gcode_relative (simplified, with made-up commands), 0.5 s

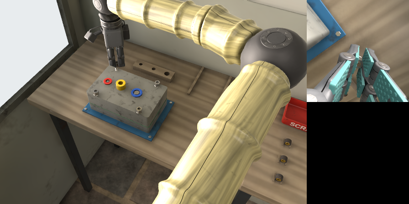R 795 -34 48, 0 0 -100, 92 39 -1, 9. Camera 116 -295 707, 62 12 -77, 20 -98 0

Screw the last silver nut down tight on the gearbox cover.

G91 G1 X-29.7 Y-10.5 Z80.9 A0.1 B-0.1 C52.1 S0.3
